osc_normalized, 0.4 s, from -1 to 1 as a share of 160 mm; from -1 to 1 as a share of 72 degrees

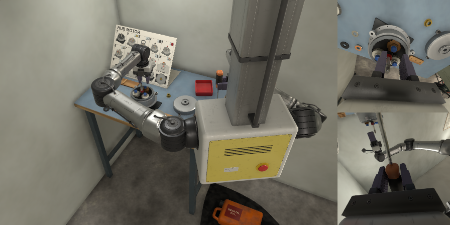R 454 -27 1008, -2 100 0, -100 -2 0, 31. L 592 348 963, 0 0 -100, -25 -97 0, 32. Base. Camera -668 272 1922, 72 -3 -69, -8 -100 -4

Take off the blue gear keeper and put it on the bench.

[0.000, 0.000, 0.000, 0.000, 0.000, 0.000, 0.47, 0.002, -0.001, -0.071, 0.000, 0.000, 0.000, 0.33, 0.000, 0.000, 0.000]
